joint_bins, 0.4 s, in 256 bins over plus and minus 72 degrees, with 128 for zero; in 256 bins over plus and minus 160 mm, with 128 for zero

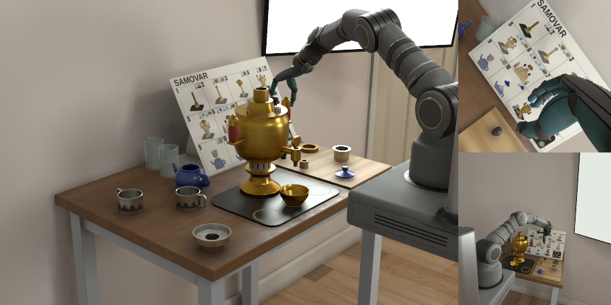R joints 14 53 -19 60 51 47 -63, 641 -182 194, 0 0 -100, 98 20 0, 34, tips 13 16 104, 20 63 105, 6 63 105. Torso joints 565. Base. Camera -526 1292 730, 64 -68 -35, -73 -68 -1

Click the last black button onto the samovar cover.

136 154 135 109 131 122 121 109 128 128 128 128 128 128 128 128 128 128 128 128 128
